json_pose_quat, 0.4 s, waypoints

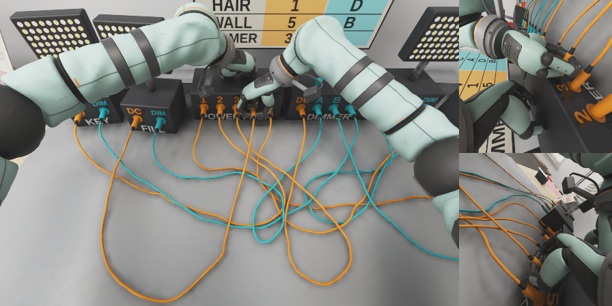R 636 -58 836, 1 0 -100, 8 100 0, 0, tips 15 30 89, 16 48 91, 5 37 53. L 724 -18 886, 55 14 -82, -26 97 -1, 7, tips 14 -25 90, 15 -54 91, 5 -36 62. Base. Head 0 34. Camera 242 0 1203, 61 0 -79, 0 -100 0
{"right": {"position": [0.636, -0.058, 0.836], "rotation": [0.007, 0.042, 0.999, -0.002], "gripper": 0.000, "thumb": [0.015, 0.030, 0.089], "index": [0.016, 0.048, 0.091], "middle": [0.005, 0.037, 0.053]}, "left": {"position": [0.724, -0.018, 0.886], "rotation": [0.297, -0.124, 0.946, 0.035], "gripper": 0.007, "thumb": [0.014, -0.025, 0.090], "index": [0.015, -0.054, 0.091], "middle": [0.005, -0.036, 0.062]}, "base": [0.000, 0.000, 0.000], "head": [-0.002, 0.592]}

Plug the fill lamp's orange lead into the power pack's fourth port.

{"right": {"position": [0.648, -0.060, 0.835], "rotation": [0.006, 0.043, 0.999, -0.002], "thumb": [0.017, 0.048, 0.079], "index": [0.020, 0.029, 0.076]}, "left": {"position": [0.724, -0.018, 0.878], "rotation": [0.295, -0.122, 0.947, 0.038], "gripper": 0.010, "thumb": [0.017, -0.022, 0.092], "index": [0.015, -0.054, 0.092], "middle": [0.005, -0.036, 0.063]}, "head": [-0.005, 0.589]}
